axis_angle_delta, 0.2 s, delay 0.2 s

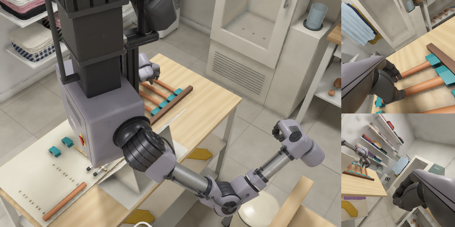R 602 -249 1143, 17 47 -87, 30 81 50, 0, tips 14 40 124, 21 50 125, 5 50 124, -12 41 60, -27 39 55. L 482 494 881, 1 1 -100, -84 -55 -2, 28, tips 15 -26 124, 22 -68 125, 5 -68 125, -11 -40 66, -27 -38 59. Base. Camera -282 -815 2231, 39 57 -73, 86 -51 5

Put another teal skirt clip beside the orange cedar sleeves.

right position: 0.0 0.0 0.0; gripper: 0.0; thumb: 0.2 0.4 -0.1; index: 0.0 -0.2 -0.1; middle: 0.0 -0.1 0.0; ring: 0.0 0.0 0.0; little: 0.0 0.0 0.0
left position: -6.6 -3.3 -0.1; rotation: 0.01 -0.02 1.00 14.8; gripper: 2.8; thumb: 0.0 0.0 0.0; index: 0.0 0.0 0.0; middle: 0.0 -0.1 0.0; ring: 0.0 0.1 0.0; little: 0.0 0.0 0.0
base: 0.0 0.0 0.0
